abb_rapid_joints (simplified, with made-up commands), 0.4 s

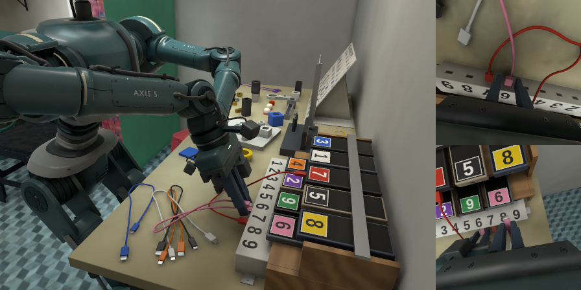R joints 113 51 -118 114 75 -64 67, 504 -223 135, 43 0 -90, 0 -100 0, 11. L joints 86 -8 -103 75 -116 75 -91, 494 -123 42, 41 -1 -91, 0 100 -1, 28. Torso joints 348. Base. Camera 620 -718 503, -28 85 -45, 95 31 1
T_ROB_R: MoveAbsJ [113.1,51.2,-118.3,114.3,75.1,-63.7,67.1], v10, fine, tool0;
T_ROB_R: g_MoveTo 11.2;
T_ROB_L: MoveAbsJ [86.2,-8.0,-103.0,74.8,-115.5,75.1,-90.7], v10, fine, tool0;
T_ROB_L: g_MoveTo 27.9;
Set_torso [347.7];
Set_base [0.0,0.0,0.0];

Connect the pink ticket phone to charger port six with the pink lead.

T_ROB_R: MoveAbsJ [110.3,50.1,-118.4,111.2,74.4,-60.3,62.5], v60, fine, tool0;
T_ROB_R: g_MoveTo 0.0;
T_ROB_L: MoveAbsJ [88.3,-6.4,-101.8,79.3,-114.6,77.4,-88.4], v60, fine, tool0;
Set_base [-0.2,0.1,0.0];
